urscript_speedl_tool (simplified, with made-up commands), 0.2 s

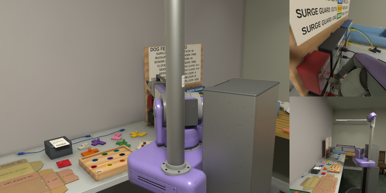R 71 457 1729, -34 84 43, 82 4 57, 0, tips 17 40 122, 16 63 122, 7 32 72, -8 29 65, -17 31 58. Base. Camera 626, -1 22 97, 100 3 0

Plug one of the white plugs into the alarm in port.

speedl(in_tool([0.000, 0.000, 0.000, 0.00, 0.00, 0.00]), a=5)
rq_move(255)
set_thumb([-0.003, 0.010, -0.003])
set_index([0.000, -0.010, -0.005])
set_middle([0.000, 0.000, 0.000])
set_ring([0.000, 0.000, 0.000])
set_little([0.000, 0.000, 0.000])
set_base([0.000, 0.000, 0.00])
